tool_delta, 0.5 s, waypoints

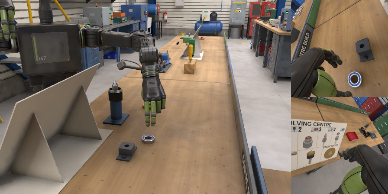R -445 92 899, 0 100 0, 41 0 -91, 96, tips 15 -12 123, 21 106 124, 4 106 125, -13 107 122, -28 104 102. L 9 376 852, 1 100 1, -11 -1 99, 65, tips 15 -6 124, 24 -87 126, 6 -87 125, -10 -40 66, -21 -39 59. Base. Camera 466, 0 33 94, 100 1 0

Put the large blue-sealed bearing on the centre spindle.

R500500500500500500500 L503493538501500487501t500500500i500500500m500500500r500500500l500500500 B500500500
